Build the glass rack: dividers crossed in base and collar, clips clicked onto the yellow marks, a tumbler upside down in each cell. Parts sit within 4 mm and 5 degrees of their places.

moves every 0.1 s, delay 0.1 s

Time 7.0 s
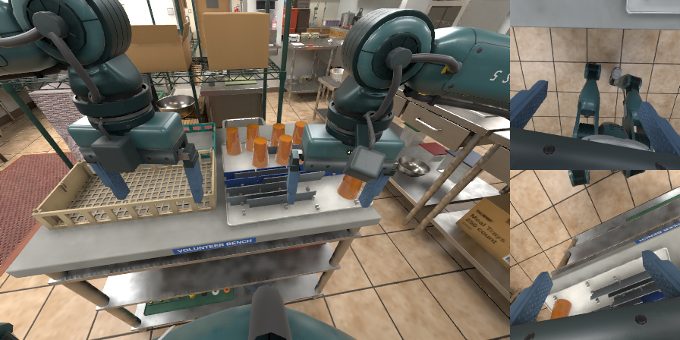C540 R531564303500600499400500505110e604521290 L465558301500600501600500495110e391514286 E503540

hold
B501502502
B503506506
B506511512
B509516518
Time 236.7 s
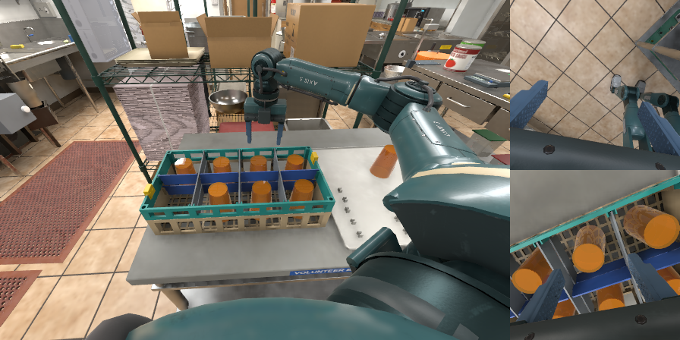C542 R511587375500600500600500491078e572541337 L363568242500600501584500555110e379536170 E467542

R552501506
R552502507
R553502507
R554501506
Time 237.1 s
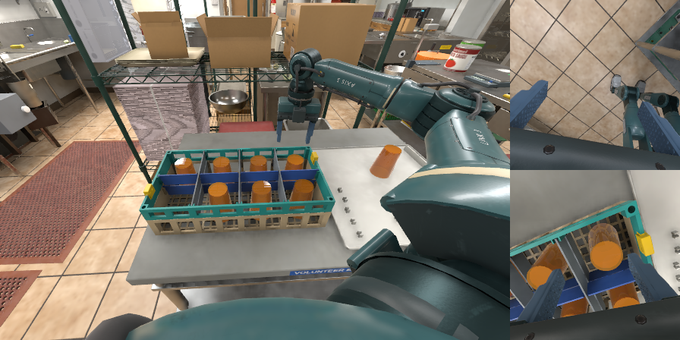C542 R534587378500600500600500491078e587541330 L363568242500600501584500555110e379536170 E467542

R552501506
R552501506
R552502507
R554502507
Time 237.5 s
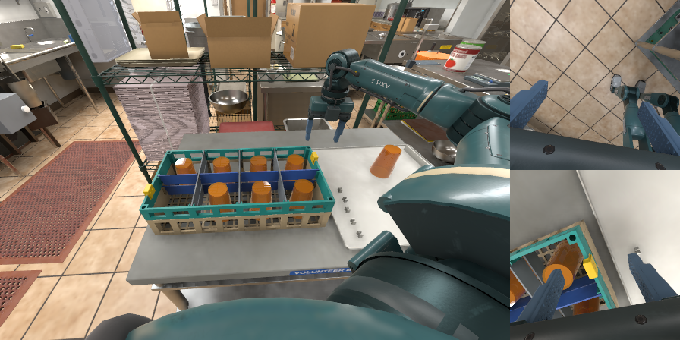C542 R557588381500600500600500491078e598541321 L363568242500600501584500555110e379536170 E467542

R553502506
R553501506
R552501506
R552501506
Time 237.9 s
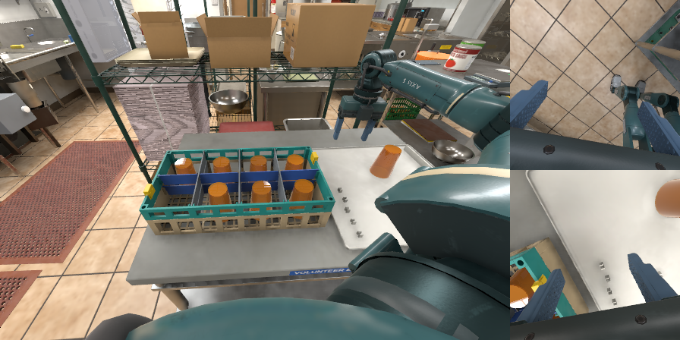C542 R580588384500600500600500490078e605540315 L363568242500600501584500555110e379536170 E467542

R552502506
R553502506
R553502506
R550503506
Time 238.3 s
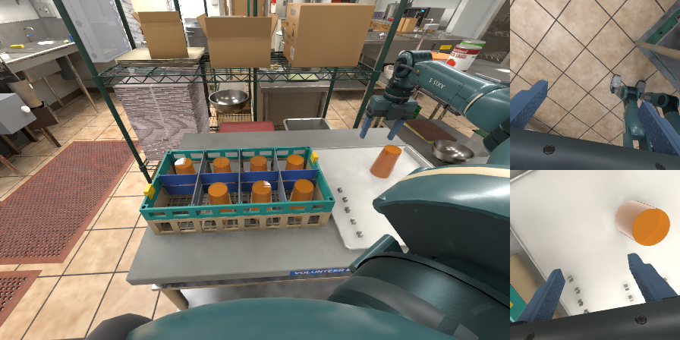C542 R603589387499600500600500490078e607540312 L363568242500600501584500555110e379536170 E467542

R543506506
R535509505
R524511503
R512511502
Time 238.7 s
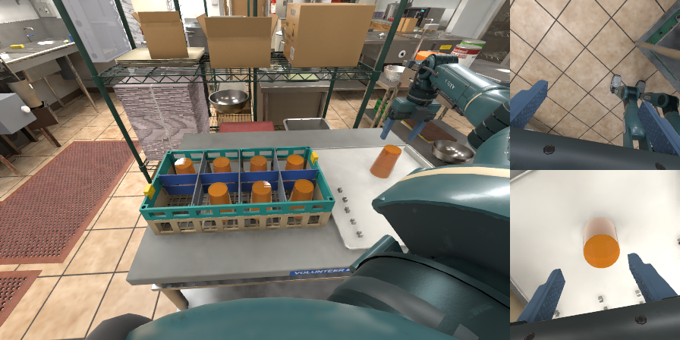C542 R621592389499600500600501490078e604541316 L363568242500600501584500555110e379536170 E467542

R504507501
hold
hold
R500500500
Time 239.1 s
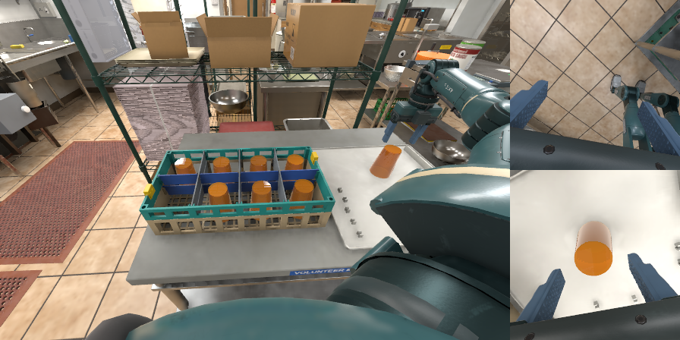C542 R623594389500600500600500491078e602541317 L363568242500600501584500555110e379536170 E467542

R500501500
R499507500
R498513500
R498518500500501500500
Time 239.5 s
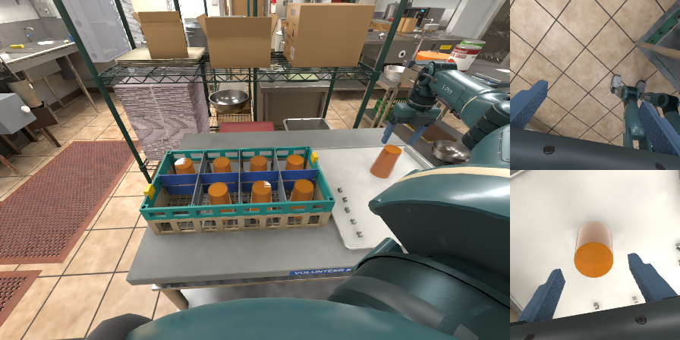C542 R622596389500600500600500491078e603542317 L363568242500600501584500555110e379536170 E467542

R499521500
R500521500
R500520500
R500518500
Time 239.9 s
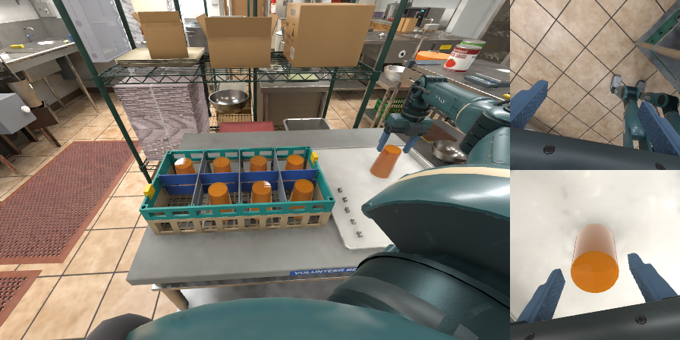C542 R622605389500600500599500490078e602543317 L363568242500600501584500555110e379536170 E467542

R500515500
R500509500
hold
hold
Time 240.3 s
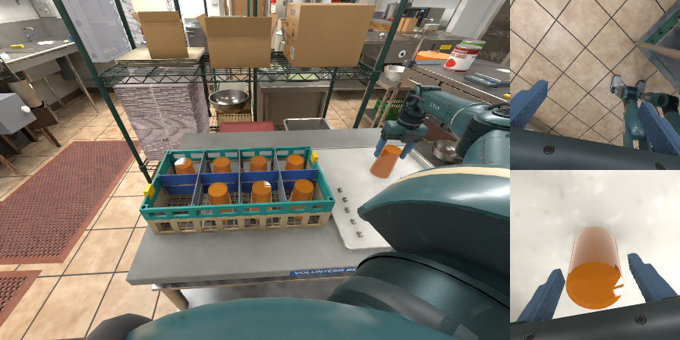C542 R622611389500600500599500490078e602545318 L363568242500600501584500555110e379536170 E467542

R500499501500500500495
hold
R500500500500500500495
hold
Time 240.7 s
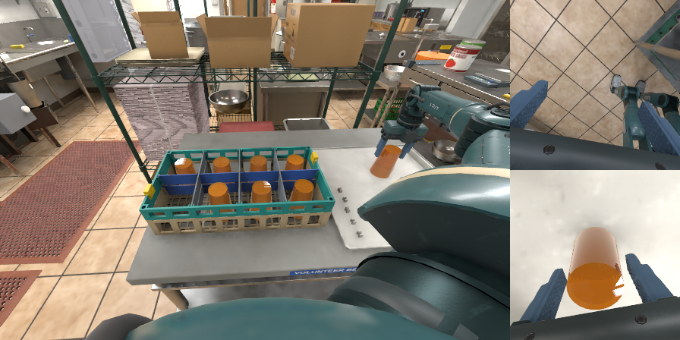C542 R622610389500600500599500490069e601545318 L363568242500600501584500555110e379536170 E467542

R500500500500500500495
R500500500
R500500500500500500495
hold
